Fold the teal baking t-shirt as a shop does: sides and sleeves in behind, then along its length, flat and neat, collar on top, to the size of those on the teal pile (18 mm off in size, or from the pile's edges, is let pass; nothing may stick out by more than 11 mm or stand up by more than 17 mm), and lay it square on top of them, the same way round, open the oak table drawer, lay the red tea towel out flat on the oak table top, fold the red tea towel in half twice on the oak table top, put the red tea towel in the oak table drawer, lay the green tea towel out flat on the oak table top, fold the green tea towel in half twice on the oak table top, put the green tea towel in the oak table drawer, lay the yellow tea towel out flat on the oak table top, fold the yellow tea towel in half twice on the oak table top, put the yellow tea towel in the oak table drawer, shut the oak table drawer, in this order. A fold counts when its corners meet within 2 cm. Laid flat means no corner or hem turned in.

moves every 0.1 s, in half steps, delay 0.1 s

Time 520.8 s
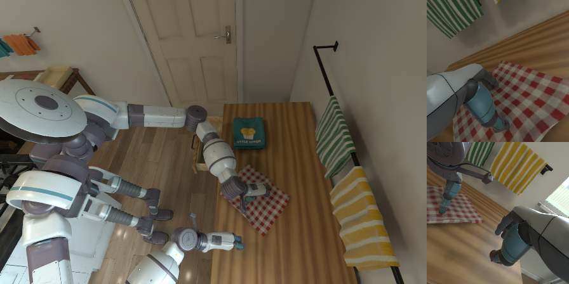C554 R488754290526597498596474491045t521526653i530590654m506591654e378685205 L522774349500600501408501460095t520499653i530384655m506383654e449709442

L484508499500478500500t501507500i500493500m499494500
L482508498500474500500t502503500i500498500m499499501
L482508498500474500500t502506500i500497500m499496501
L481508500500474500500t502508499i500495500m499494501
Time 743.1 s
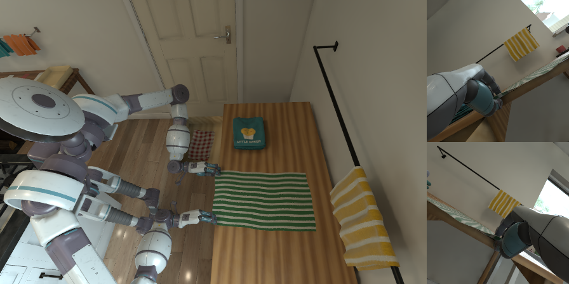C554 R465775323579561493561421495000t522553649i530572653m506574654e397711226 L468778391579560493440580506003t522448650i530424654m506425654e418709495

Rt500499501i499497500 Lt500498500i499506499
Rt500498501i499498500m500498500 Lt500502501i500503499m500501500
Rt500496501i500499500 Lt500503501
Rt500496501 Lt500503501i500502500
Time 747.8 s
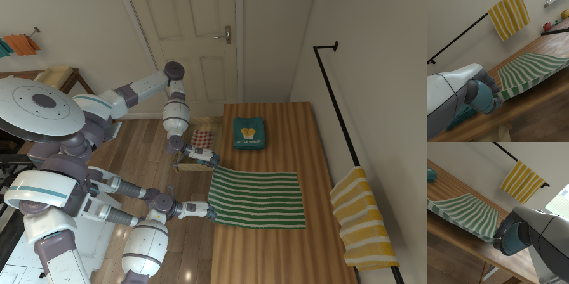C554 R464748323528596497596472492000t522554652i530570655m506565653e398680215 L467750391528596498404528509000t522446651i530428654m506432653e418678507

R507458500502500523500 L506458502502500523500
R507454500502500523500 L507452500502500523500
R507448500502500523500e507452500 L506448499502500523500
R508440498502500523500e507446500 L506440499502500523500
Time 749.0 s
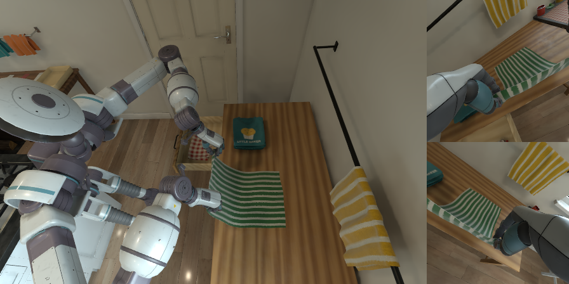C554 R468716322483599501598517491000t522554651i530570655m506565653e403656218 L472719390484599502402484509000t522446651i530428654m506432653e423654504

R548498495e516496513 L548496495e515492481
R541498495500500500500 L541498495500500500500
R528496497 L528496497
R510504499 L512502500
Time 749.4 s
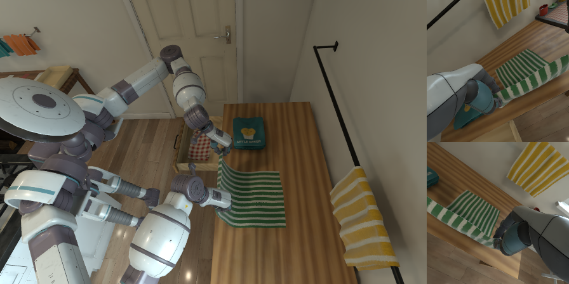C554 R478715321482598501598518491000t522554651i530570655m506565653e406655220 L481718389483598502402483509000t522446651i530428654m506432653e426653501

hold
hold
hold
hold
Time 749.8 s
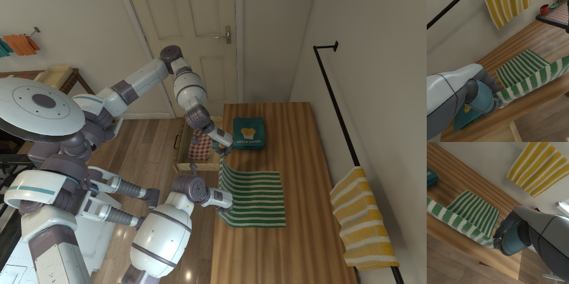C554 R478715321482598501598518491000t522554651i530570655m506565653e407656220 L482718390483599502402483509000t522446651i530428654m506432653e426653501

hold
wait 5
R517502499501500503500 L516502498501500503500
R534504498500500504500 L533504497
R552510498500500507500 L553510496501500506500
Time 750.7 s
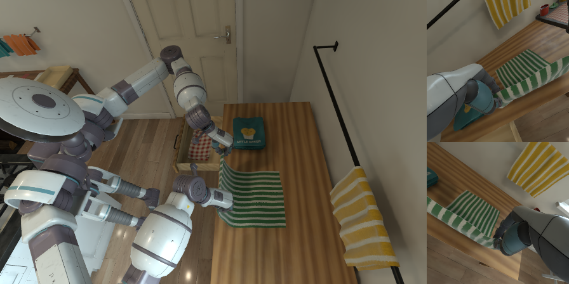C554 R479715321482598502598518491000t522554651i530570655m506565653e407656221 L483718390483598502402483509000t522446651i530428654m506432653e427653500

R564516496500500507500e527502525 L564514496500500507500e525500473
R568520494500500507500e530502527 L567518496501500510500e525498469
R565522495500500507500e531508529 L564520496500500507500
R560526496501500506500e528512527 L558524495501500506500
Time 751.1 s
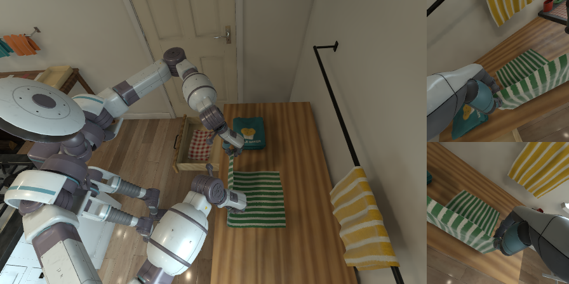C554 R494719320475597502596525491000t522554651i530570655m506565653e415657228 L497721389476597503403476509000t522446651i530428654m506432653e433654492

R556528498502500504500 L554528497500500504500
R554534497501500503500 L553534496500500504500
R552544498500500504500 L552542498501498503500
R552548498501500503500 L550548496501500503500
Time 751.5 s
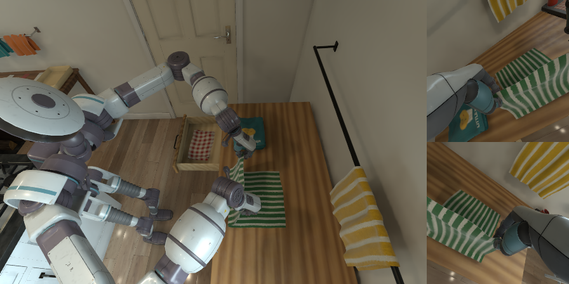C554 R504725320471596502595529492000t522554651i530570655m506565653e419660232 L507727388472596503405472509000t522446651i530428654m506432653e437656487

R550552496501500503500e523520527 L550550496501500503500
R550552496501500503500 L547552497500500504500e521522468
R550548496501500503500 L547548497e522518466
R547548497 L547546497500500500500
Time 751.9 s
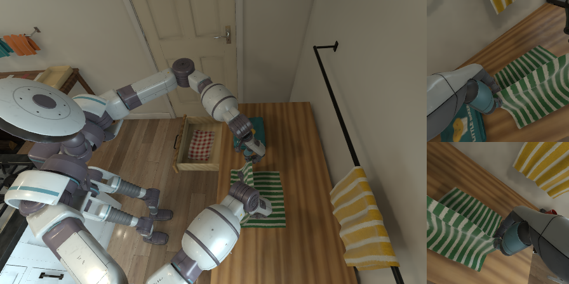C554 R515736319467594503594533492000t522554651i530570655m506565653e425665239 L517738387468595503406468509000t522446651i530428654m506432653e442662480

R544552498500500500500 L544552498500500500500
R549546498 L547548497500498500500
R547550497500502500500 L545548496
R545552496e519522536 L544552498500500500500
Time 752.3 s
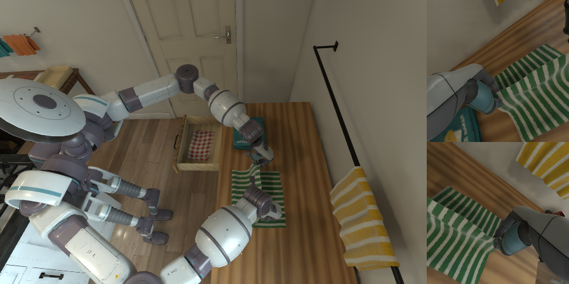C554 R526746318466594503594534492000t522554651i530570655m506565653e430671246 L528748386467594503406467508000t522446651i530428654m506432653e446667473

R547550497 L545548496
R549548498 L545548496
R547548497 L545548496e515524458
R543542497 L543544497e515520458
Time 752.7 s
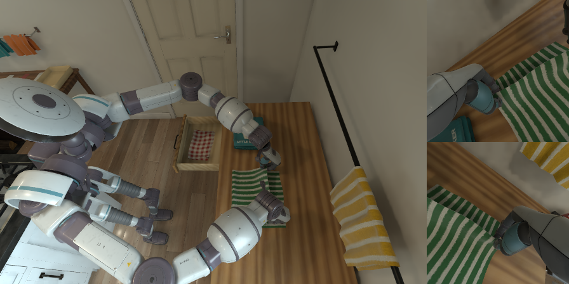C554 R537758317465594503593535492000t522554651i530570655m506565653e436678258 L539760386466594503406466508000t522446651i530428654m506432653e451675462

R537536498 L537534498
R527528498 L527528498
R517520499 L518518497
R510508499 L508508498
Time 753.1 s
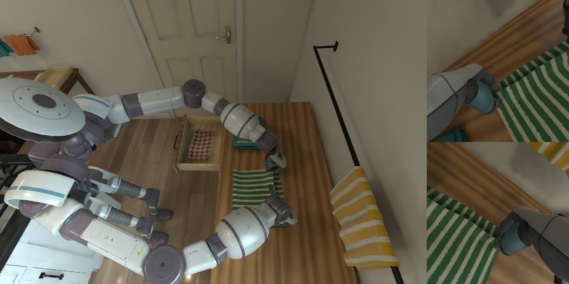C554 R544765317465594503593535492000t522554651i530570655m506565653e438681264 L546767385466594503406466509000t522446651i530428654m506432653e452678456

R503502499 L501502498500500500500
hold
hold
hold
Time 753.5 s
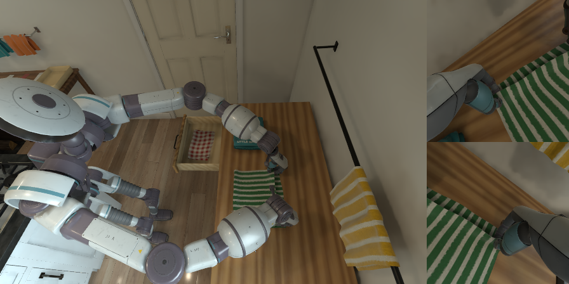C554 R545766317466594503594534491000t522554651i530570655m506565653e439682265 L547768385466594503406466508000t522446651i530428654m506432653e453679454

R504500500 L506500499
R510500499 L513500499
R514502500 L517502499
R517504499 L520504499
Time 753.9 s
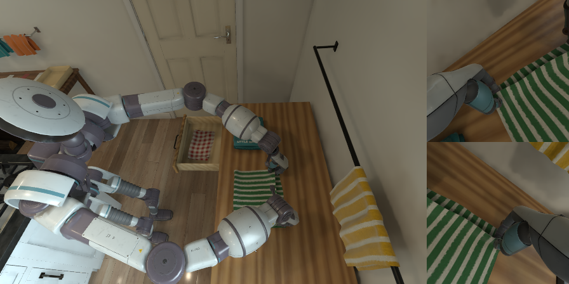C554 R546766317466594503594534491000t522554651i530570655m506565653e439682266 L548768385466594503406466508000t522446651i530428654m506432653e453679453

R516506501 L518506497
R514508500 L517508496
R511512498 L514510500
R508512498 L513512499
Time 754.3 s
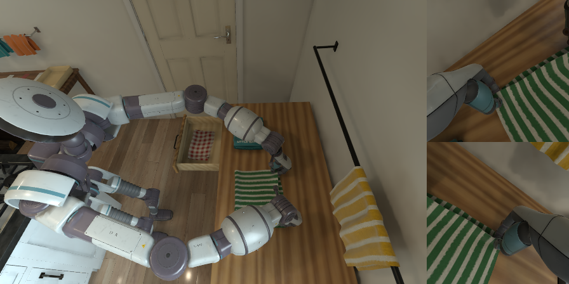C554 R550767316466594503593534492000t522554651i530570655m506565653e441684271 L552769385466594503406466508000t522446651i530428654m506432653e454681448

R506512499 L508510498
R504508500 L506508499
hold
R500500500
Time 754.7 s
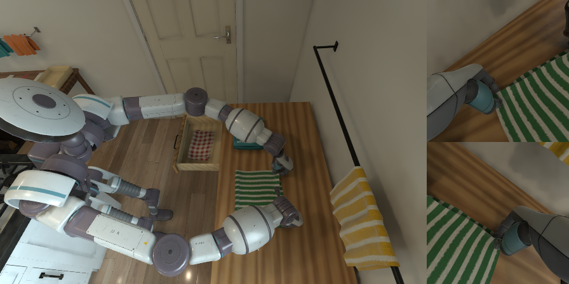C554 R551769316466594503593534491000t522554651i530570655m506565653e441685273 L554771384466594503406466508000t522446651i530428654m506432653e455682446

hold
hold
hold
hold
L502502501499500497500
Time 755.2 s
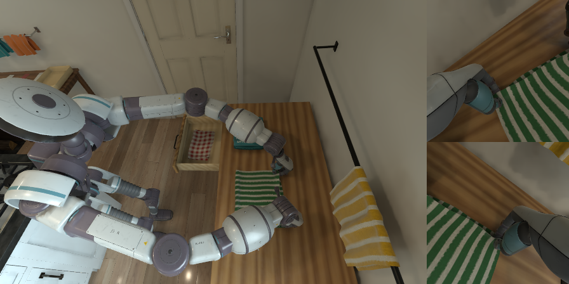C554 R551770316466594503594534491000t522554651i530570655m506565653e441685273 L554771384466594503406466508000t522446651i530428654m506432653e455682446

R503500499500500496500 L503502499499500494500
R504498500498500492500t501508497i500490496m500499499 L503502499500500493500t500494498i499508498m500501500
R504498500499500490500t500499500i500496499m500502501e495492482 L503502499499500490500t500503501i500503500m500497501
R503498502499500490500t500490502i500502500m500507502 L504502500500500488500t499510502i500500501m500495501
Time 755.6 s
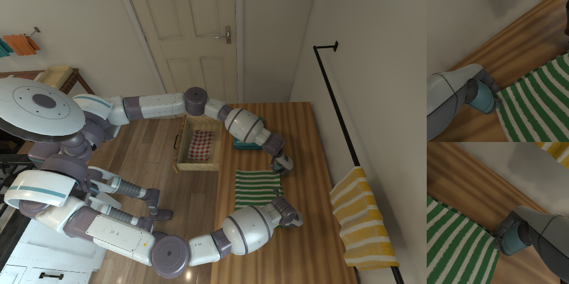C554 R552769316471596503595530491000t522553652i530570655m506566653e440685270 L555772384471596503405471509000t522447651i530428654m506432653e454682448

R503500499498500489500t500492502i499500500m500505502 L504502500498500489500t499510502m500495501e496494517
R504502500500500488500t500489502i500504500m500507501 L504502498498500489500t499511502i500496500m500495501
R504502500500500488500t500497500i500501500m500501500 L504502500500500488500t500504501i500499500m500499501
R502502501499500490500t500496500i500504500m500504500 L503502499499500490500t500504500i500496500m500496500
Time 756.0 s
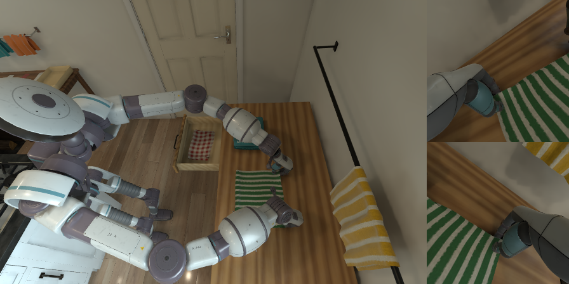C554 R553769316478597502597522491009t521543654i530572655m506573655e439684268 L556772384478598502403478509011t521458653i530427655m506426654e453681451

R502500501499500490500t500500499i500501500m499500500 L504500500498500489500t500501500i500499500m500499500
R502500497500500488500t500496500i500504500m500504500 L503500499498500489500t500504500i500496500m500496500
R503502499500500488500t500499500i500501500m500501500 L502502501499500487500t500501500i500499500m500499500
R503502499498500489500t500496500i500504500m500504500 L503502499500500488500t500504500i500496500m500496500
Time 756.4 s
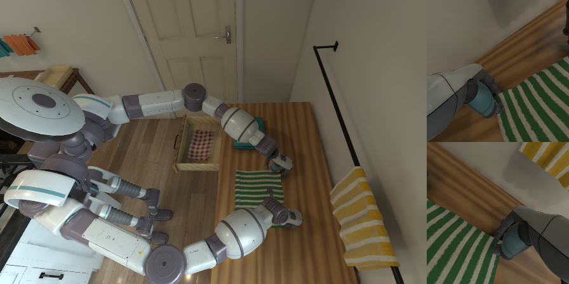C554 R554770316486599501599514491014t521541653i530575655m506575655e438684264 L557772384486599501401486509017t521461653i530424655m505423654e452682454

R503502499498500489500t500499500i500501500m500501500 L503502499499500490500t501501500i500499500m500499500
R503502499500500488500t500495500i500505500m500504500 L504502500499500490500t501504500i500496500m500496500
R506502499500500488500t500499500i500501500m500501500 L506502502498500489500t500501500i500499500m500499500
R506500502499500490500t500496500i500504500m500504500 L506500499499500490500t500504500i500496500m500496500
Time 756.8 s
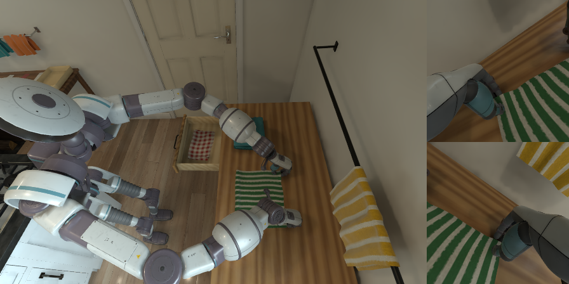C554 R555770316494600500599506491020t521538653i530578655m506578655e436685261 L558773384495600501401495509023t522464653i530421655m505420654e451682457

R506500502500498493500t500499500i500501500m500501500 L506500499498500492500t500501500i500499500m500499500
R504500500499500494500t500495500i500504500m500504500 L504502498500500493500t500504500i500496500m500496500
R501502498499500494500t500493500i500507500m500507500 L502502501500500496500t500506500i500493500m500494500
R500500500t500492500i500508500m500508500e500494496 L501500498499500497500t500507500i500493500m500493500
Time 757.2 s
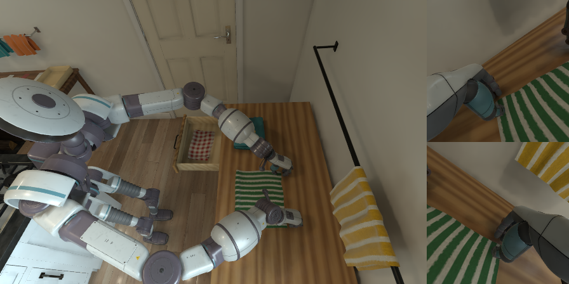C554 R556770316500600500600500491027t521534653i530582655m506582655e435685260 L559773384500600501400500509029t521467653i530417655m505417654e450683459

Ri500506500 Le502494501
L500500500
Lt500501500
hold
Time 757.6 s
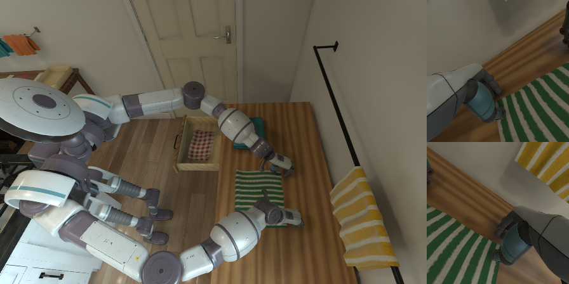C554 R556770316501600500600499491040t521528653i530589655m506589655e435685259 L560773384501600500400501509041t521472653i530411655m505411654e451682459

hold
R493486503t501501500m500499500 L500492500500504500500t500499500i500501500m500502500
R483472508t501505499i500497499m500498499 L498484499500510500500t500497500i500502500
R470466517501500503500t500502500i500498500m500498500 L497474498500516500500t500499500i500501500m500501500
R458472525501500506500t500504500i500496500m500495500 L495474497501520503500t500495499i500503499m500501499
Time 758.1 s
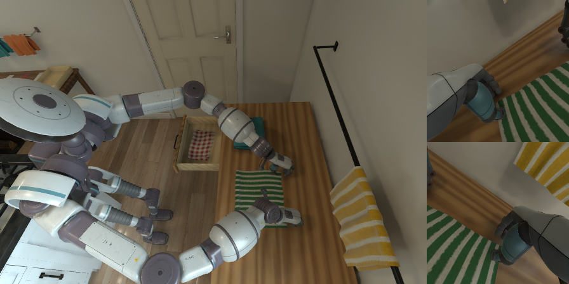C554 R555767317501600500600499491039t521529653i530588654m506588655e435683257 L560771384501600500401501513039t521472653i530412655m505412654e450681460

R452478531501500506500i500497500e493480481 L497482498501520503500t500499500i500502500m500501500
R448486533501500506500t500503500i500495500m500495500 L497494498500520500500t500496500i500504500m500505500
R444490540500500507500t500503500i500496500m500495500 L495500497500522500500t500497500
R442492546t500503500i500496500m500495500 L495500497500522500500t500496500i500505500m500505500
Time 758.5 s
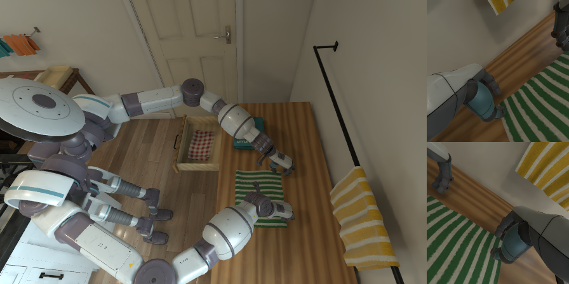C554 R543762324497600501600503491029t521533653i530583654m506582655e432680252 L559767383501600501404501529032t521468653i530416655m505416654e450680462

R441490548500500504500t500503500i500496500m500495500e499490494 L495500497498520499500t500496500i500505500m500505500
R437494545500500507500t500503500i500496500m500495500e499490497 L493502496497520501500i500505500m500505500e497498505
R437494545500500507500t500503500i500496500e498492496 L493502496499522502500t500496500i500504500m500505500
R439496544500500507500t500504500i500495500m500496500e500496500 L495498497500522500500t500496500i500505500m500505500
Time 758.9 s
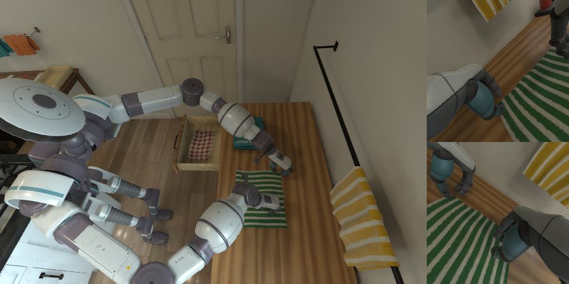C554 R532760333495600500599505491021t522536653i530579654m506576655e432678251 L557768382501600500409501542023t521464653i530421655m505421654e449680463

R438502541500500507500t500504500i500496500 L491502496500520500500t500496500
R440500538t500504500i500495500m500497500 L493500496500520500500t500496500i500504500m500504500
R438504534501500506500t500504500e499500497 L492502495500522500500t500496500
R436508533t500504500i500496500m500497500 L492502495497522501500t500497499i500503499
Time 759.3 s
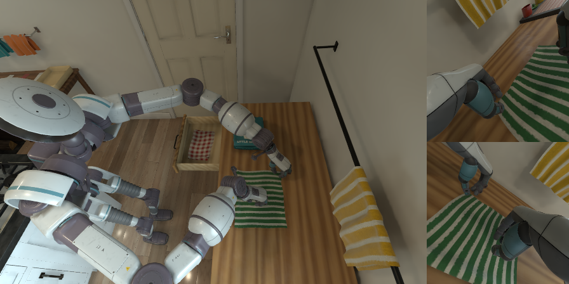C554 R518760342491600501599509491012t522540653i530573655m506572655e431679250 L556768381501600501417501556013t522459653i530426655m505426654e449681464

R436512533501498506500t499504500 L491502496497520501500t499500500i500501500
R437514531500498507500t499504500i500497500m500497500 L491502496500520500500t500497500i500504500m500504500
R443514525t500504500i500495500m500495500e501504506 L492502495500520500500m500505500
R450514522500500504500t500504500i500495500m500495500e503502507 L493502496500516500500t500496500i500505500m500505500
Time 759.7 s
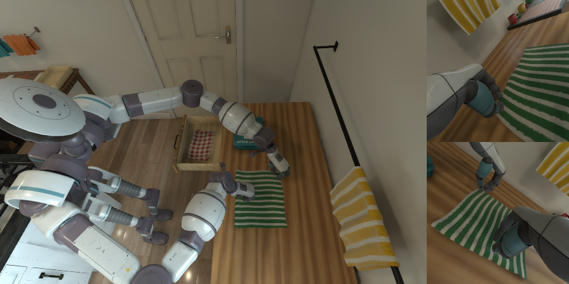C554 R504762349488599501599512492004t521545653i530569655m506569655e431680250 L554768380501600500427501569008t521457653i530429655m505429654e448684465

R463512517t500504500 L495500497500512500500t500496500i500505500m500505500
R474512512t500504500 L494504498499508502500t500496500
R488504507t500504499i500496499m500498499 L498500499500504500500t500496500
R496500502t501509497i500492497m500497498 Lt500499500
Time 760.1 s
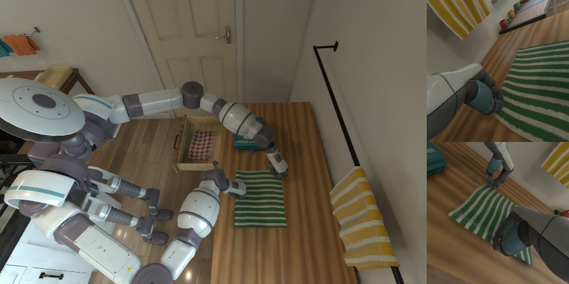C554 R496765352486599501599514491000t521549653i530565655m506565655e431682250 L552768379501600499434501575000t522452653i530434655m505435655e448686464

Rt501510496m500497498 Lt500495498i500505498m500502499
Rt500502499i500497499m500499500 Lt501488496i499509497m501504498
Rm500501500 Lt502482493i499513495m501506497
R503506499i500498499 Lt501490497i499508497m500502499
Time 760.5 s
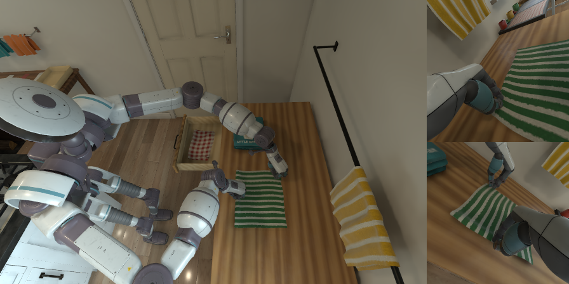C554 R495765353486599501599514492000t521551653i530564655m506562653e431682250 L552768379501600500435501576000t521450653i530436654m506437654e448686464

R504514498 Lt501498499i500503499m500499500
R504518498 Lt500501500i500501500m500498501
R504516498
R502516497
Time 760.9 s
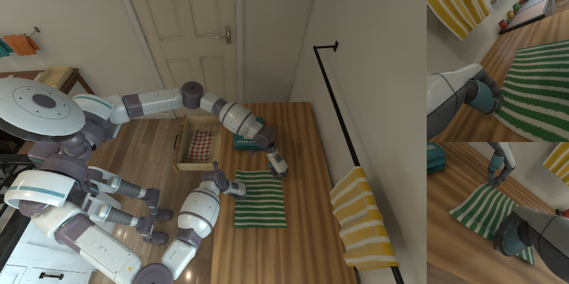C554 R496768352486599501599514492000t521550653i530565654m506563653e431684251 L552768379501600500435501576000t521450653i530435655m506437654e448686464

R502516497 Li500502499
hold
Rt501509498i499492498m500496500
Rt502515495i499488496m500494499
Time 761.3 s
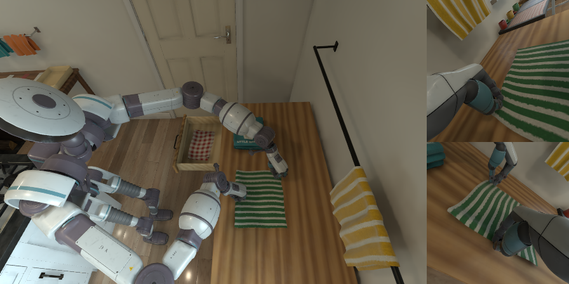C554 R496770352486599501599514492000t521550653i530565654m506563653e431685251 L552768379501600500435501576000t521451653i530436655m506437654e448686464

R500500500t502517494i499487495m501494498
Rt503517494i499487495 Lt501498499
R500504500t503517494m501496498
R500506500m500496498 Lt501497500i500502499
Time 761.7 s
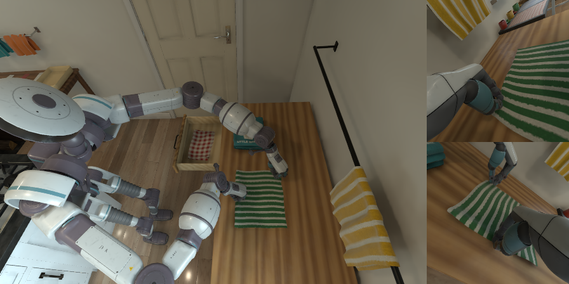C554 R496770352486599501599514492000t521551653i530563655m506560653e431685251 L552768379501600500435501576000t521451653i530436655m506437654e448686464

R499508502
R497510501i499487495
hold
Rm500496498
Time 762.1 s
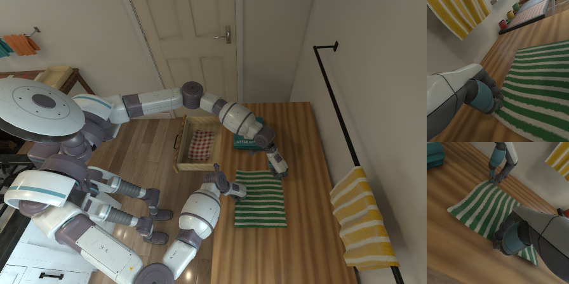C554 R497771352487599501599514491000t521551653i530562655m506560653e430685251 L552768379501600500435501576000t521450653i530435654m506437654e448686464

Rm500495498
R499508502t503518493
Ri498488495
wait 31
R499482497498500499500
